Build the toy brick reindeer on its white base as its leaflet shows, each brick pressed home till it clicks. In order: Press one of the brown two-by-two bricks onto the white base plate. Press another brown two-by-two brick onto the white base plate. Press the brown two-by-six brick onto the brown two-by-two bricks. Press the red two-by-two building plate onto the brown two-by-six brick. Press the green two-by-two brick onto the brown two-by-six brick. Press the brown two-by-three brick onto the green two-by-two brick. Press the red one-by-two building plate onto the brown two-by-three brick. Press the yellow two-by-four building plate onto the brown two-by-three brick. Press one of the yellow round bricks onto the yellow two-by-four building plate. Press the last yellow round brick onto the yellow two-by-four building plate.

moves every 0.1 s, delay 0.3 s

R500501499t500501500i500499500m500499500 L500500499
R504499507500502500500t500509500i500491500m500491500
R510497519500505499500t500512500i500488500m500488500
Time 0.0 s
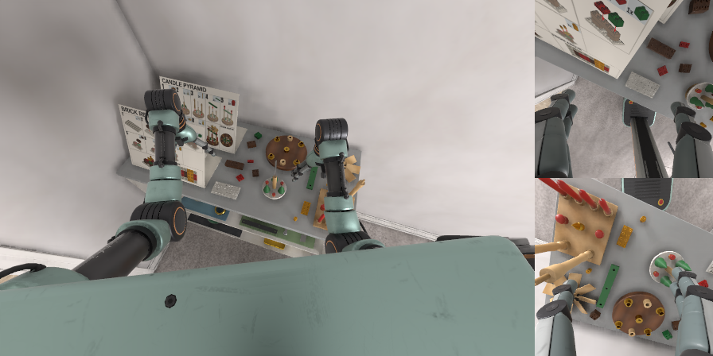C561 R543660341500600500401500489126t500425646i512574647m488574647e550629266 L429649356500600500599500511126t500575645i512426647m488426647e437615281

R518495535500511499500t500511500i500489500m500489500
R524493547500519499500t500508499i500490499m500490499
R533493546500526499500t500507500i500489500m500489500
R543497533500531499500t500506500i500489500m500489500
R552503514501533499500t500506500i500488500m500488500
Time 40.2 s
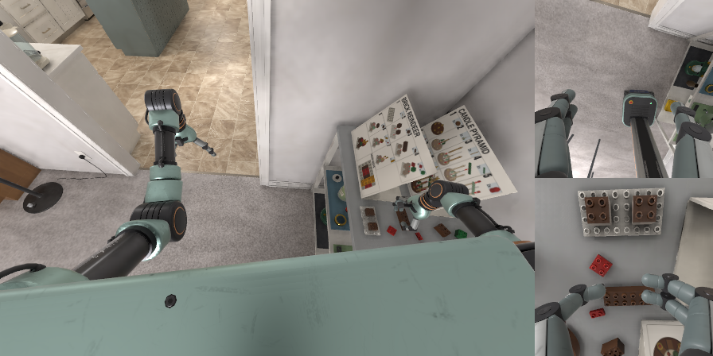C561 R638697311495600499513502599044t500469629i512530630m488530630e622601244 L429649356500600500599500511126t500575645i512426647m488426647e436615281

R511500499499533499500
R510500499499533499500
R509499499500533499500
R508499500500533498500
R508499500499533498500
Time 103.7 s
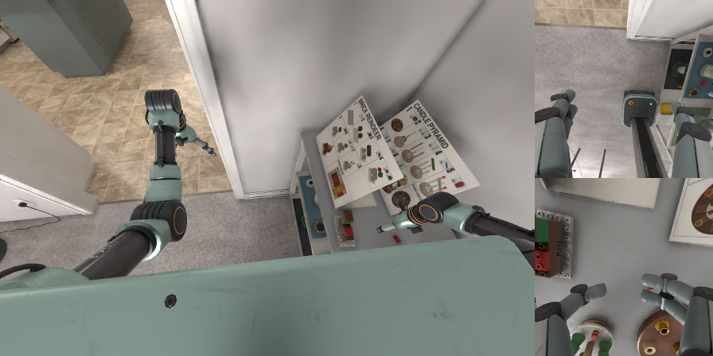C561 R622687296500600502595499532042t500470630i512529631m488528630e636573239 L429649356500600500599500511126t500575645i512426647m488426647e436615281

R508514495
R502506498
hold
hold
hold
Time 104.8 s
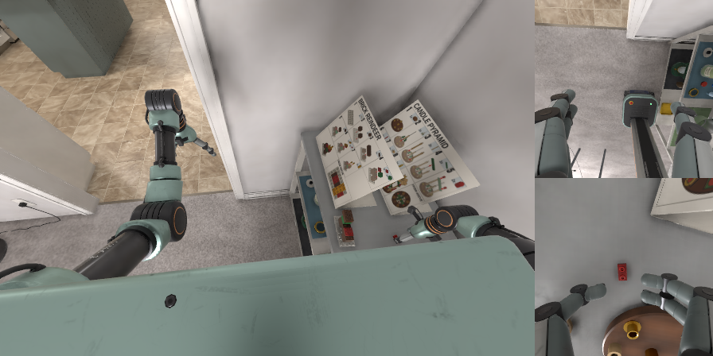C561 R634695292500600500592500540042t500470630i512529631m488528630e632583234 L429649356500600500599500511126t500575645i512426647m488426647e436615281

R498520499
R499514499t500498499i500499500m500499500
R499508499t500502498i500496499m500497499
Rt500500499i500499500m500499500
Rt500503499i500497499m500497499
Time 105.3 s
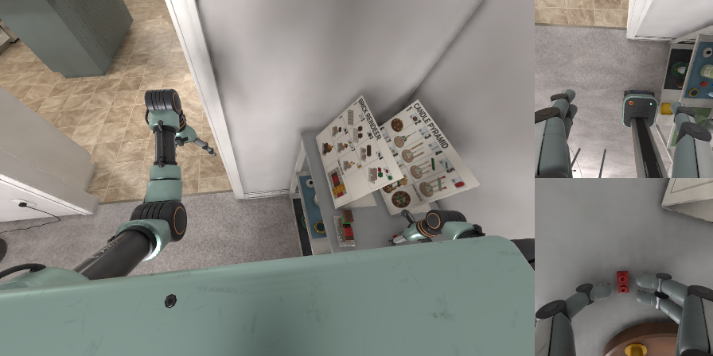C561 R634706292499600500592501539029t500476630i512522631m488522630e623598231 L429649356500600500599500511126t500575645i512426647m488426647e436615281

Rt500501501i500501501m500501501
hold
hold
Ri500501500m500501500
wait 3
R500500500t500504500i500495500m500496500
Rt500505500m500495500
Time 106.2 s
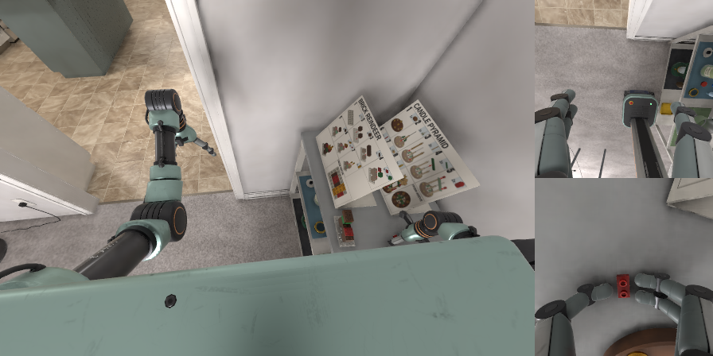C561 R634707291500600500592500539027t500478630i512521631m488522631e623599231 L429649356500600500599500511126t500575645i512426647m488426647e436615281

Rt500505500i500495500m500495500
Ri500495500m500495500
Rt500503500i500495500m500495500
Ri500495500m500495500
Rt500503500i500494500m500495500
Rt500504500i500495500m500495500
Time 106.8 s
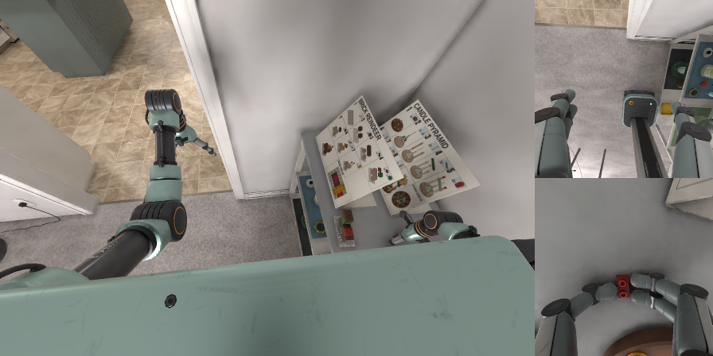C561 R634707292500600500592500539015t500483630i512514631m488515631e623599231 L429649356500600500599500511126t500575645i512426647m488426647e436615281

Rt500499500i500499500m500499500
Rt500503497i500497497m500498498
hold
Rt500505497i500496498m500497498
Rm500496499
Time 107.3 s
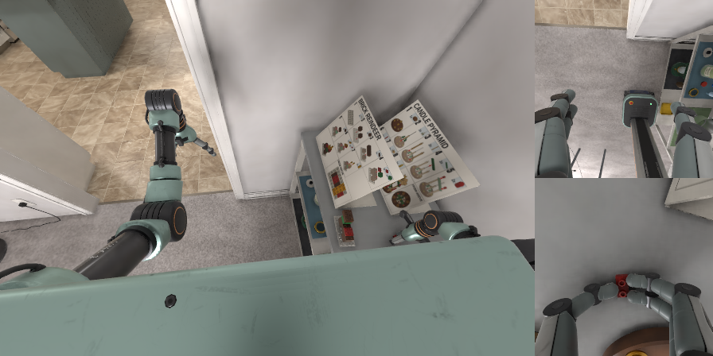C561 R634707292500600500592500539010t500484630i512511631m488511631e623598231 L429649356500600500599500511126t500575645i512426647m488426647e436615281

Rt500506498
R499500499t500506497i500495498
R499497499t500507497m500495498
R499493499500499500500
R494486499500495500500t500507496i500493497m500494497
R486480500500489500500
R473478503499481500500t500508495m500493496
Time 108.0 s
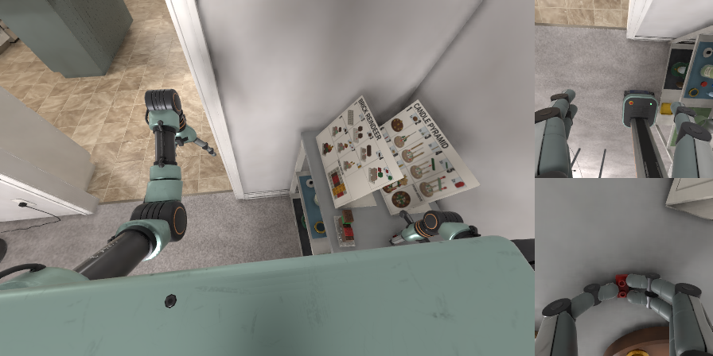C561 R633705291500600500592500539010t500485630i512511631m488511631e624597231 L429649356500600500599500511126t500575645i512426647m488426647e436615281

R462478508499474500500
R454477513499470501500t500510494i500492496
R450476517499469501500
R447476521500468501500i500491495m500492495
R448477522500469500500t500511493m500491495
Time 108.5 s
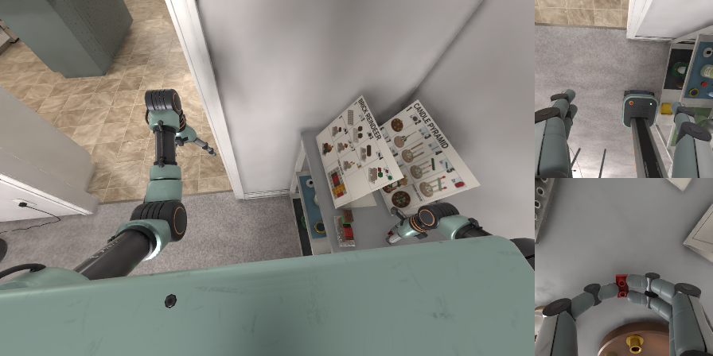C561 R619694294500600499573501569010t500485630i512511631m488511631e628590231 L429649356500600500599500511126t500575645i512426647m488426647e436615281

R450478523501470500500
R452480524501470501500t500512492i500490494
R456486523501472501500
R464493520500476500500t500513492i500489494m500490494
R472501516500483500500
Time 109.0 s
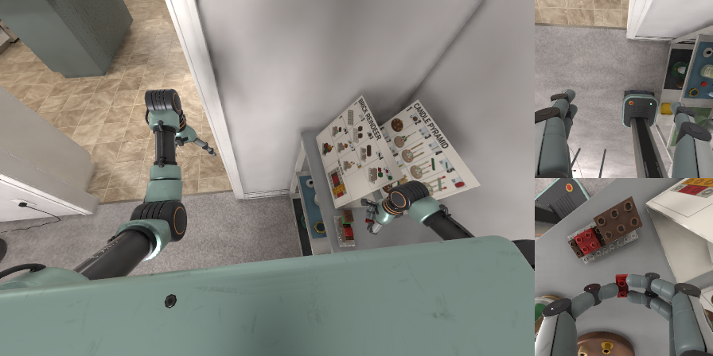C561 R593682306500600499526501597009t500485630i512511631m488511631e616607233 L429649356500600500599500511126t500575645i512426647m488426647e436615281

R481507510500490500500t500514491m500489494
R490507505501495500500t500514490i500488493
hold
Rt500515489i500487493m500488493
hold
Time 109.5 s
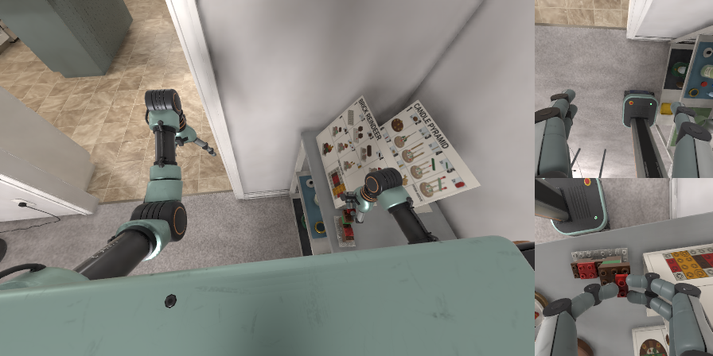C561 R580682314500600500499500600009t500485630i512511631m488511631e599622236 L429649356500600500599500511126t500575645i512426647m488426647e437615281

R500501499
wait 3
R499503500498500501500
R498505501496500501500
R498505502497500501500
R499505501
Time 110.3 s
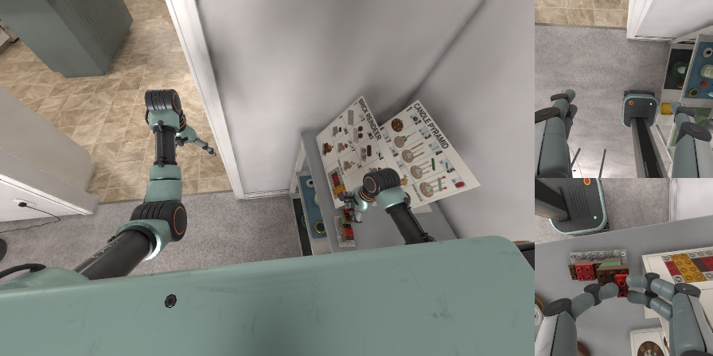C561 R580682314500600500498500600009t500485630i512511631m488511631e598622237 L429649356500600500599500511126t500575645i512426647m488426647e436615281

R500505499
R500505498
R500504498
R500504499
hold
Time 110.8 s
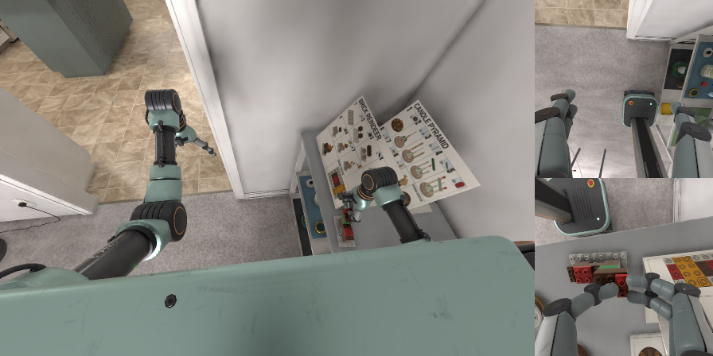C561 R580685314499600496499504600009t500485630i512511631m488511631e596623239 L429649356500600500599500511126t500575645i512426647m488426647e436615281

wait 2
R500500499
R500497499
hold
R499498499
R499501499
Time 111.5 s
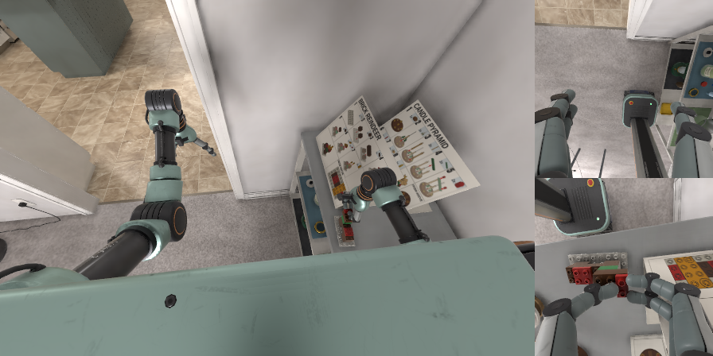C561 R580685314499600496499503600009t500485630i512511631m488511631e596623239 L429649356500600500599500511126t500575645i512426647m488426647e436615281

R499503499
R500504499
R500504499
R500503499
hold
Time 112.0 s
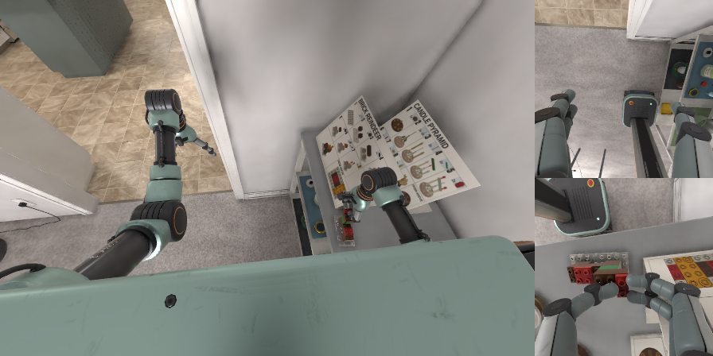C561 R580685314499600497499503600009t500485630i512511631m488511631e596623238 L429649356500600500599500511126t500575645i512426647m488426647e436615281

hold
R500505499
R500507499
hold
R500505499
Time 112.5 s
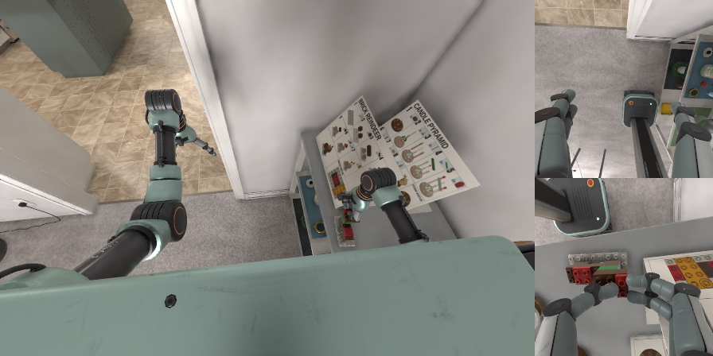C561 R580686314499600497498503600009t500485630i512511631m488511631e596623239 L429649356500600500599500511126t500575645i512426647m488426647e437615281

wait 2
R500502499
R500500498t500512492i500490495m500491495
Rt500504498i500497499m500497499
R500500499t500499500i500501500m500501500
Rt500498500i500502500m500502500
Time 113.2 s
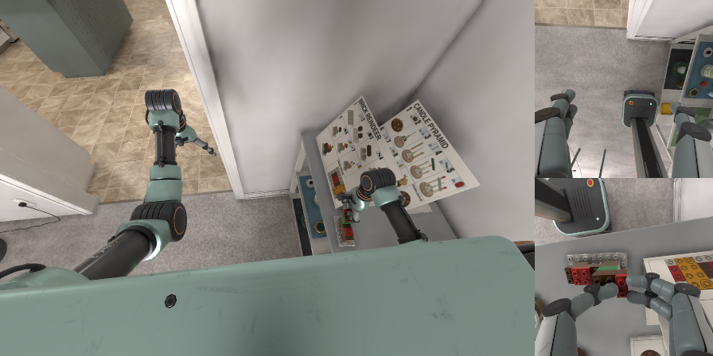C561 R580686314499600497498503600009t500485630i512511631m488511631e596623238 L429649356500600500599500511126t500575645i512426647m488426647e436615281

R500500499t500496500i500504500m500504500
Rt500494500i500508500m500507500
Ri500508500m500508500
hold
Rm500503500
Rt500500499
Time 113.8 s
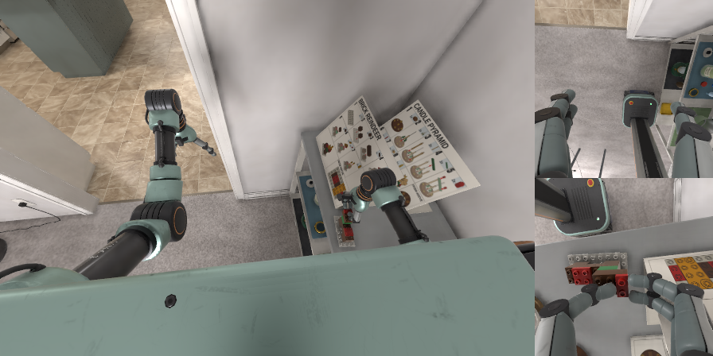C561 R580686314499600497498503600019t500480630i512516631m488516631e596623238 L429649356500600500599500511126t500575645i512426647m488426647e436615281

Ri500500499
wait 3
R500494499
R500487499
R499481496501497500500
R497480490501493500500
R494482482501486500500
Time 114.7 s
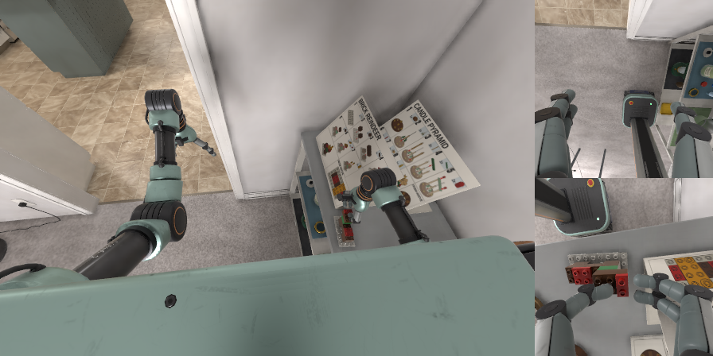C561 R580684314499600497498503600025t500478629i512520630m488520631e597623239 L429649356500600500599500511126t500575645i512426647m488426647e436615281

R492486475501481500500t500496500i500505500m500504499
R491490473501480500500t500492501i500509500m500509500
R491492473501480500500
R493494477501483500500
R494496482501487500500t500498500
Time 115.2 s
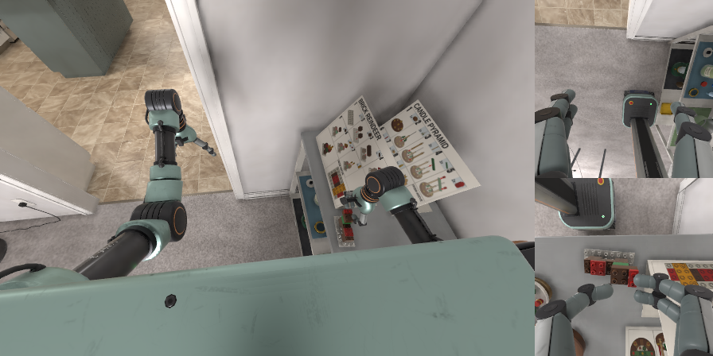C561 R577675307499600498478501597028t500477629i512522630m488521630e604618231 L429649356500600500599500511126t500575645i512426647m488426647e436615281

R496498489501492500500
hold
hold
hold
hold
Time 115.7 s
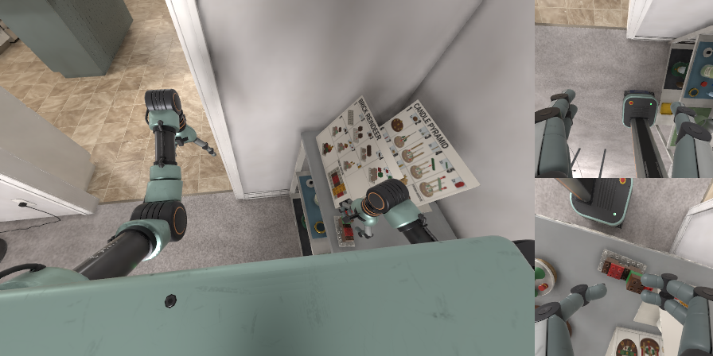C561 R574672298500600500456499590041t500470630i512529631m488528631e606614225 L429649356500600500599500511126t500575645i512426647m488426647e436615281

B500500499
B497502492
B492507479
R500500498 B486512464
B481517449
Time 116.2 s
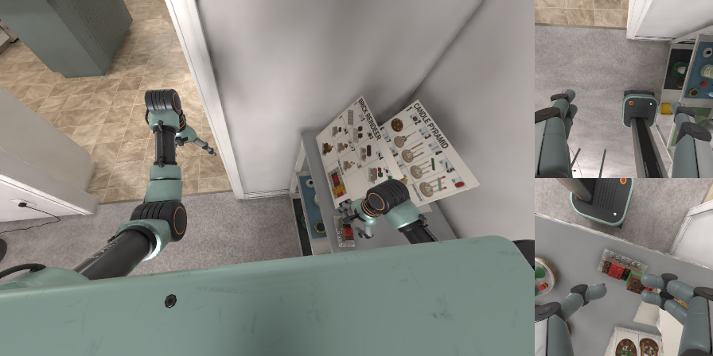C561 R575672298500600500456500590042t500470630i512529631m488528631e606614225 L429649356500600500599500511126t500575645i512426647m488426647e436615280

B477520438
B475523430
B473525424
B473526422
B475524426
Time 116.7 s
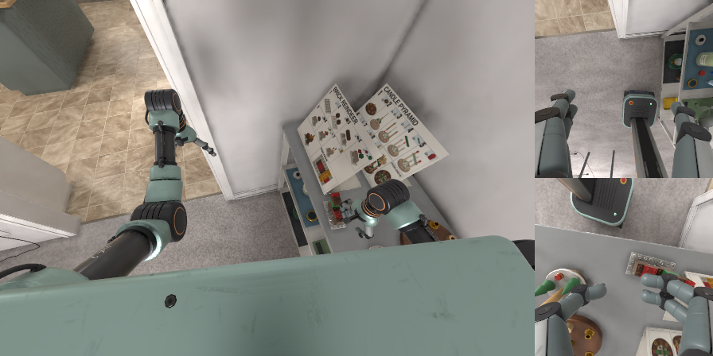C561 R575672298500600500456500590042t500470630i512529631m488528631e607614225 L429649356500600500599500511126t500575645i512426647m488426647e436615281

B476522431
B479519439
B483515453
B488511466
B493506482
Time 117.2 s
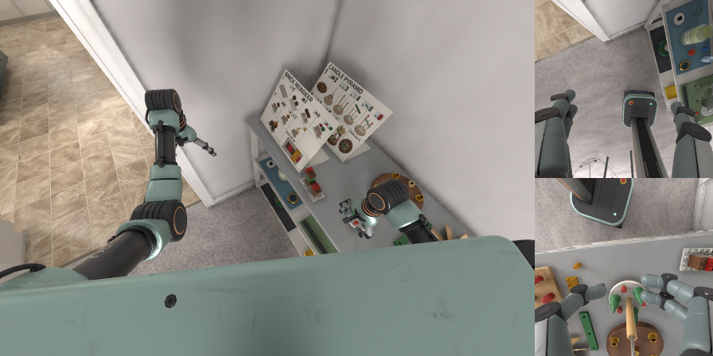C561 R575672299500600500456499590042t500470630i512529631m488528631e607614226 L429649357500600500599500511126t500575645i512426647m488426647e437615281

hold
hold
hold
hold
hold
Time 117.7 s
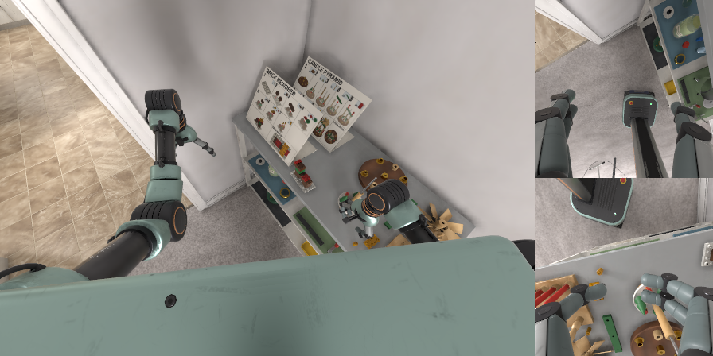C561 R575672298500600500456500590042t500470630i512529631m488528631e607614225 L429649356500600500599500511126t500575645i512426647m488426647e437615281

hold
hold
hold
R510506496500499500500
R522512492500498500500
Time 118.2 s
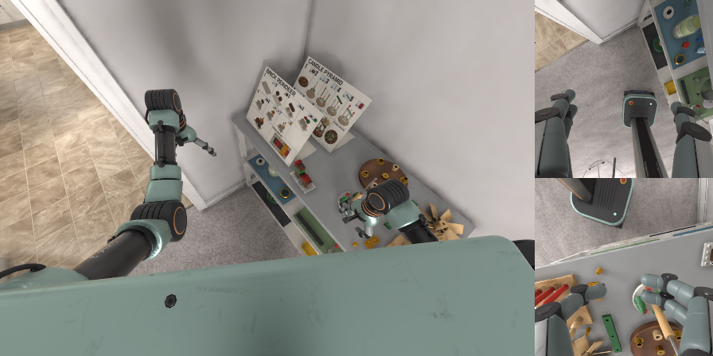C561 R575672298500600500456500590042t500470630i512529631m488528631e607614226 L429649357500600500599500511126t500575645i512426647m488426647e437615281

R535518488500497500500
R542521486500497501500
R546524485500496500500
R545525485500496500500
R540525486501496500500
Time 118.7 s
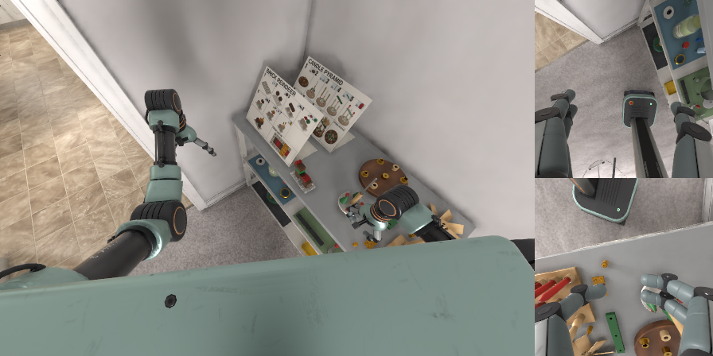C561 R587678295500600500453500588042t500470630i512529630m488529631e622599227 L429649356500600500599500511126t500575645i512426647m488426647e436615281

R532523489501497500500
R522523492500498500500
R512521495500499500500
R504513498
hold
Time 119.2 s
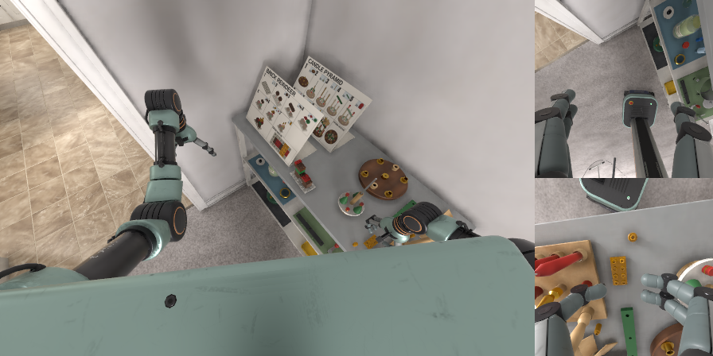C561 R606690289499600500448500585042t500470630i512529630m488529631e629587228 L429649356500600500599500511126t500575645i512426647m488426647e436615281

hold
hold
hold
hold
hold
hold
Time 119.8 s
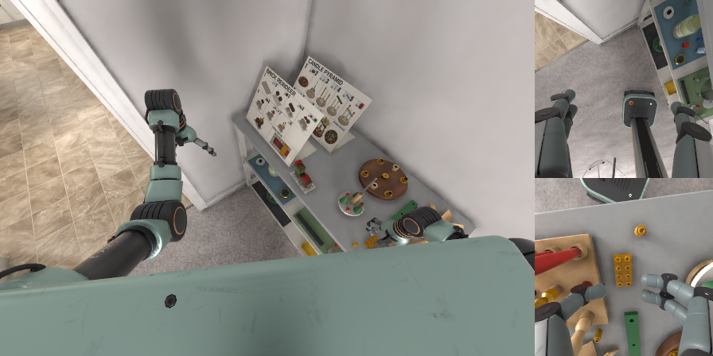C561 R607694288500600500447500585042t500470630i512529630m488529631e627590226 L429649356500600500599500511126t500575645i512426647m488426647e436615281

R500510499t500503500i500499500m500499500
R499519499t500505498i500497499m500497499
R498525499t500502500i500499500m500499500
R499524500t500503499i500498499m500498499
R499520500t500503499i500498499m500497499
R499514500t500499500i500499500m500499500
Ri500500501m500500501
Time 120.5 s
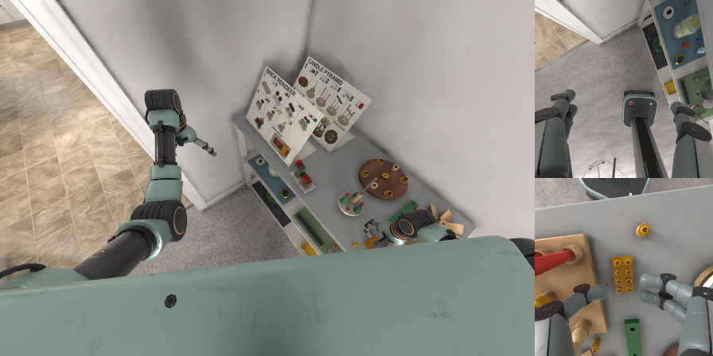C561 R607701288499600500447500585037t500474629i512527630m488527630e619601223 L429649356500600500599500511126t500575645i512426647m488426647e436615281

R500503499t500497501m500501501
hold
hold
hold
hold
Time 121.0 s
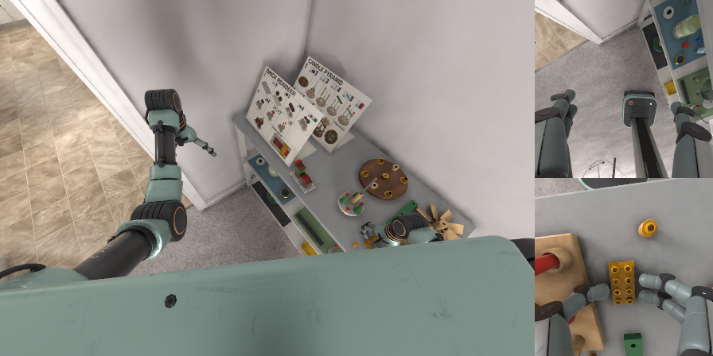C561 R606706288500600500447500585037t500472629i512526631m488526631e616605222 L429649356500600500599500511126t500575645i512426647m488426647e436615281

hold
Rt500509500i500492500m500492500
Rt500513500i500488500m500488500
Ri500488500m500488500
Rt500508500i500495500m500495500
Rt500495499i500499499m500499499
Rt500498497i500497497m500497497
Rt500501496i500494497m500494497
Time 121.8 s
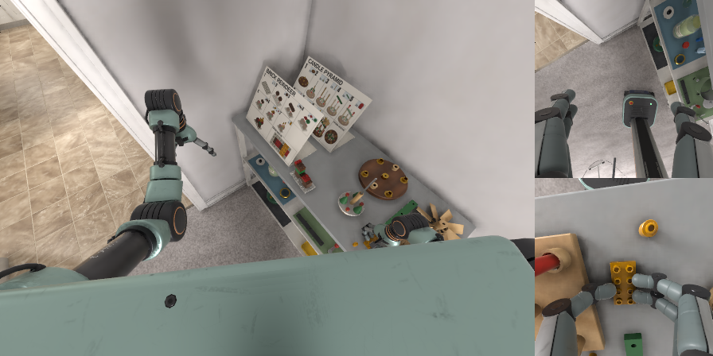C561 R607705289500600500447500585019t500482631i512518632m488518632e616604222 L429649356500600500599500511126t500575645i512426647m488426647e436615281

Rt500508496i500492497m500491497
Rt500508497
hold
Ri500493497
hold
hold
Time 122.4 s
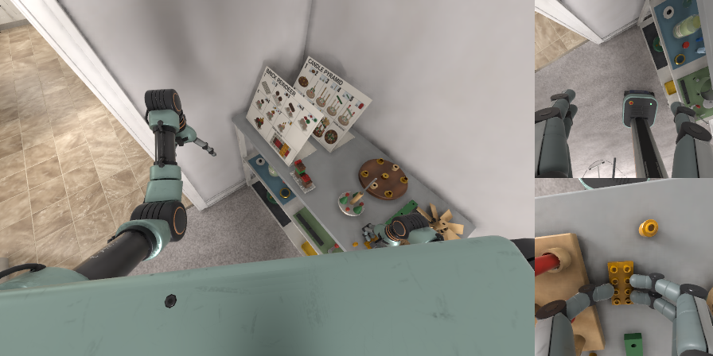C561 R607705288500600500447500585019t500479629i512515630m488515631e616604222 L429649356500600500599500511126t500575645i512426647m488426647e436615281

hold
R500499499
R500495499
R495489502500503500500
R486483506500508500500
R476478512500516500500
R467476518500524500500
R462477522500530500500
R459479524500533500500
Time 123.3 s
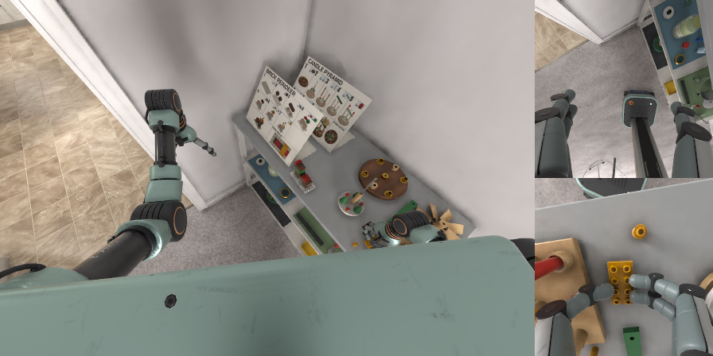C561 R603700290500600500454500589019t500479630i512515630m488514631e617603223 L429649356500600500599500511126t500575645i512426647m488426647e436615281

R461481524501533500500
R462483525501534500500
R465485524500533500500
R465487525500534500500
R467489525500533500500
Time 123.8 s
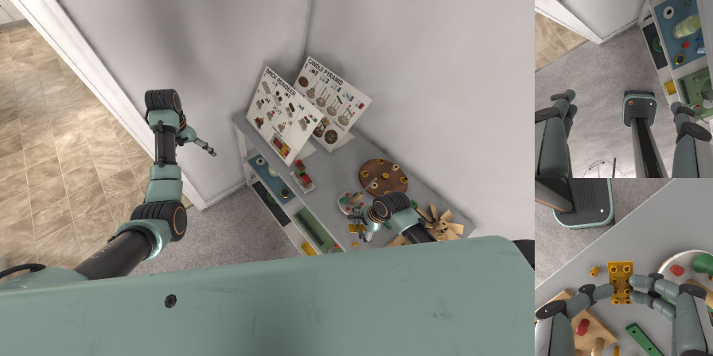C561 R584689302500600501506499600019t500479630i512515630m488514631e603617227 L429649356500600500599500511126t500575645i512426647m488426647e436615281

R468490526500534500500
R471491525500533500500
R472492525501533500500
R472493526501533500500
R474494526501533501500
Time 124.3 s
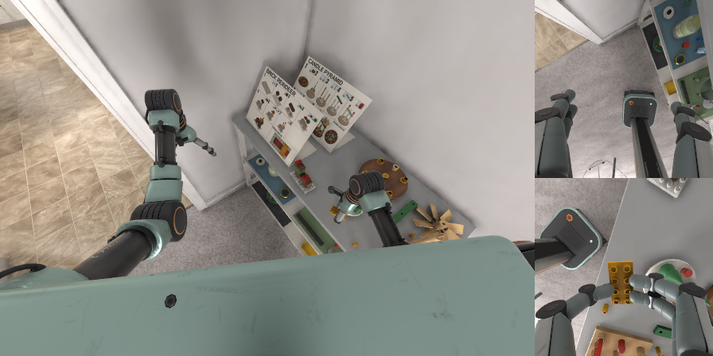C561 R567682315500600501561499579019t500479630i512515630m488514631e580630238 L429649356500600500599500511126t500575645i512426647m488426647e437615281

R476495526500533501500
R478496526500533500500
R479496527500533500500
R480497528501534500500
R481498528501533501500
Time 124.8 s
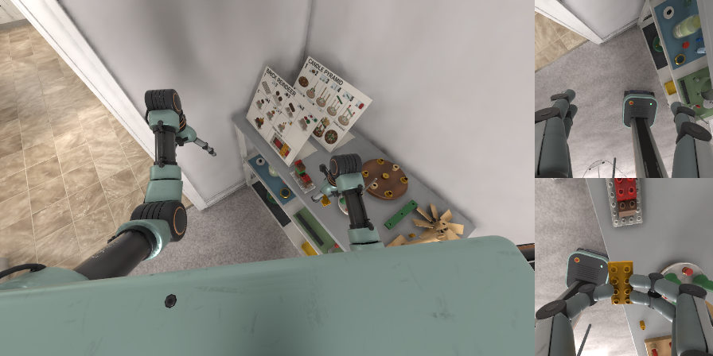C561 R554679329500600501595500532019t500479630i512515630m488514631e562632252 L429649356500600500599500511126t500575645i512426647m488426647e437615281

R483499529501533501500
R485499530500533500500
R486499530500534500500
R488500531500533501500
R490500533500533501500
